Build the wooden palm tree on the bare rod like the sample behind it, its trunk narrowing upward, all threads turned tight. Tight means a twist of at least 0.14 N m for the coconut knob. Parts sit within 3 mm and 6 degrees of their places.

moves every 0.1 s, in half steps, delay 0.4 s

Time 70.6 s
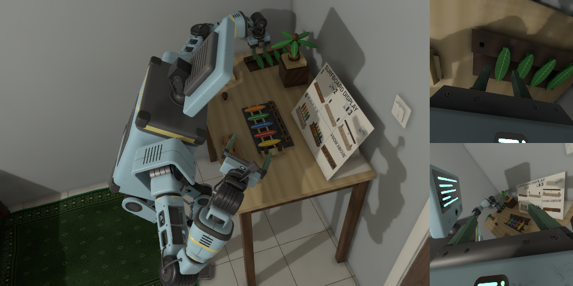C548 R506738461535507593585539465110e444794387 L528837703499600500597501526044e458776673

L502536502
L500526500
L498514500
hold
L500500500
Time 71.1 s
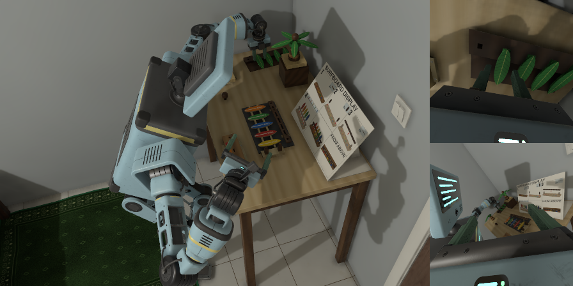C548 R506738461535507593585539465110e444794387 L528840703500600500597500526044e458777673

hold
L500500500500500500460
L500500500500500500460
L500500500500500500460
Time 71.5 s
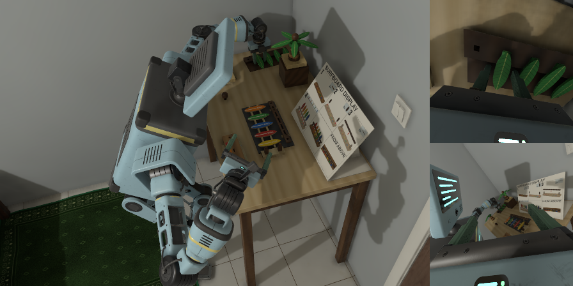C548 R506738461535507593585539465110e444794387 L528844703500600500597500526044e458778673

L500500500500500500470
L500496500
L500482500
L498466498
L490450492
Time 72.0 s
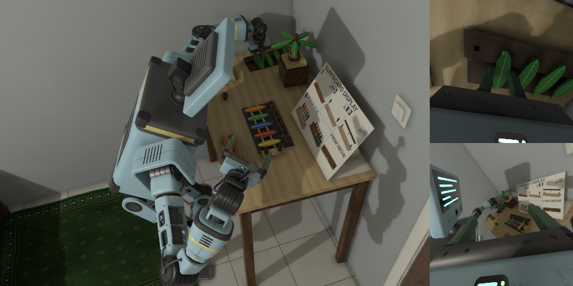C548 R506738461535507593585539465110e444794387 L528844703500600500597500526029e458778673

L478440482
L457430465498502498500
L438428448
L424432439496502501500e413464512
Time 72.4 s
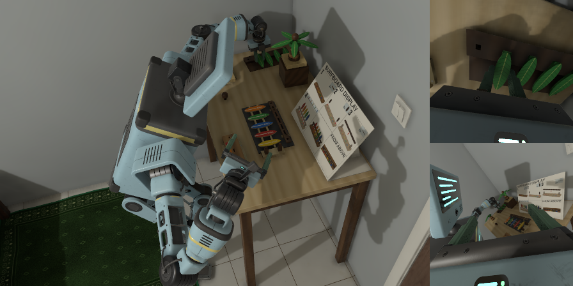C548 R506738461535507593585539465110e444794387 L528840703500600500597500526029e458777673

L418440432496504501500e411470504
L416448428e410474498
L412454429496502501500e409476492
L409460427496504501500
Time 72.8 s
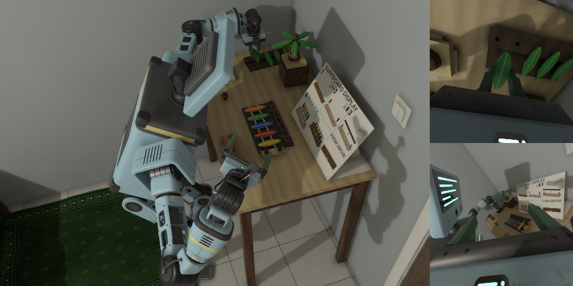C548 R506738461535507593585539465110e444794387 L518824694501600500597499525029e441769676

L412466429
L421478433
L432492441
L454514460498502500500
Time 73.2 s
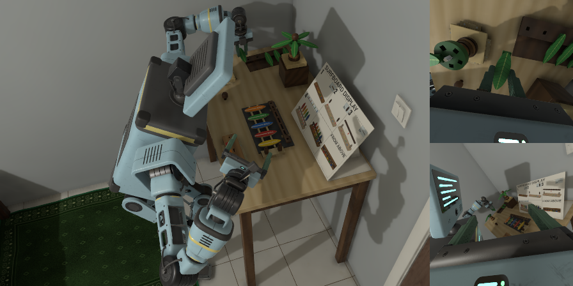C548 R506738461535507593585539465110e444794387 L503814681501600499597499523029e426765675

L474530478e474504491
L488524492
L497508496498500500500
hold
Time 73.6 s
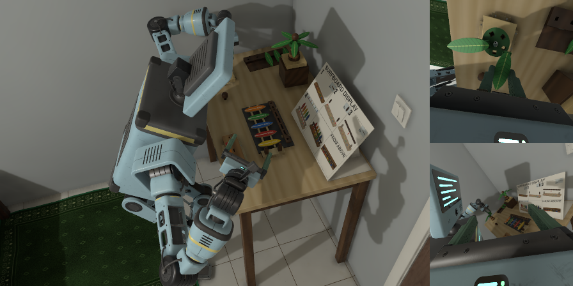C548 R506738461535507593585539465110e444794387 L486809666501600498598499522029e409760670

L500500500
hold
L501502506502500500500
L499504508504500499500
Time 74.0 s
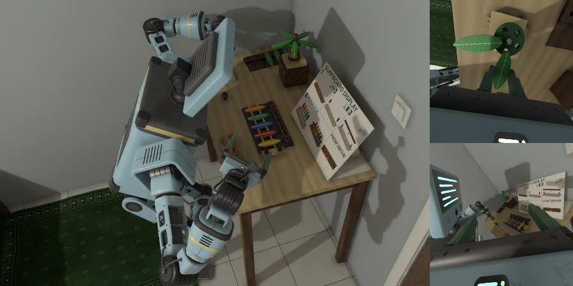C548 R506738461535507593585539465110e444794387 L483814663501600497598500521029e405761669

L499506506
L500506502
L502506500
L502506498
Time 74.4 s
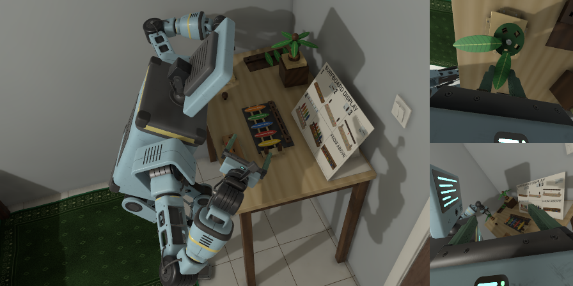C548 R506738461535507593585539465110e444794387 L483814664501600498598499521029e405761669

L500508500
L498512500
L500512500
L500508500
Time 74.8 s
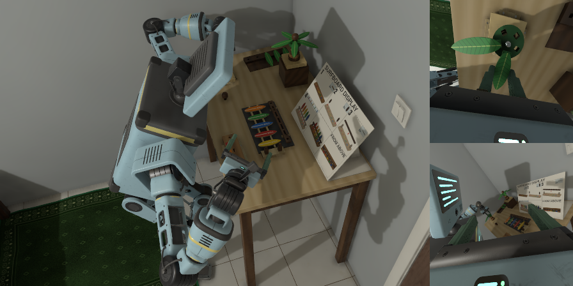C548 R506738461535507593585539465110e444794387 L483815664501600499598499521029e405761669

L500504500
hold
hold
L500500500500500500515
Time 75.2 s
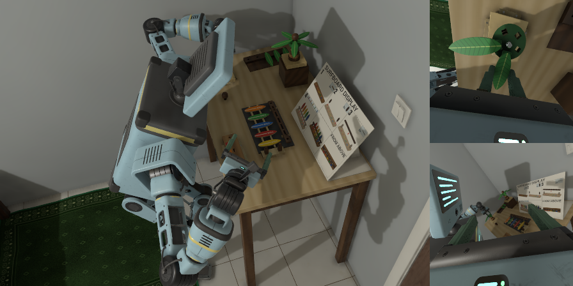C548 R506738461535507593585539465110e444794387 L483817664501600499598499521029e405761669

hold
hold
hold
L500496500
L500484500
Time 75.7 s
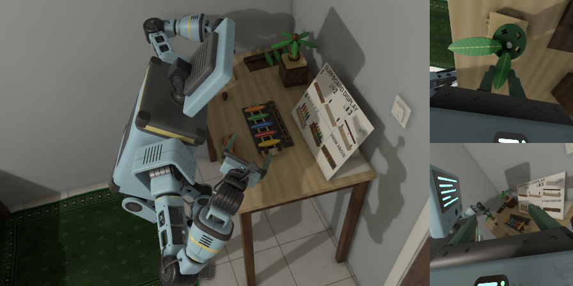C548 R506738461535507593585539465110e444794387 L483818664501600499598499521034e405761669

L505468503
L521460514
L544462531e548510518
L576482549500498502500e580516526
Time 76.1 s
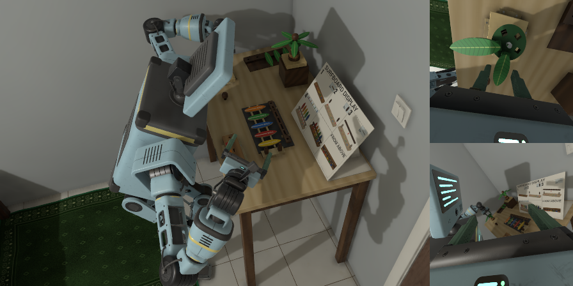C548 R506738461535507593585539465110e444794387 L483817664501600499598499521044e405761669

L599504565e600518526
L609524572502498502500e608522521
L607534574502496500500e612528514
L607542572e611534506
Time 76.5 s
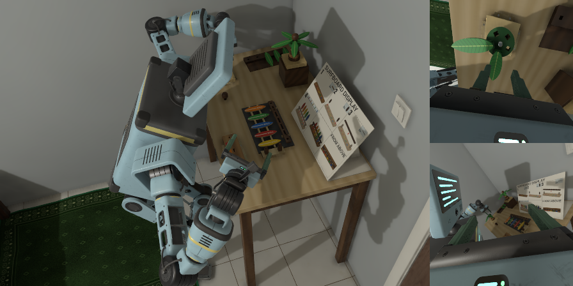C548 R506738460535507593585539465110e444794387 L487810668501600499598499521044e410761670

L604548570502498500500
L598550567504498499500
L591550563504496499500
L581552556
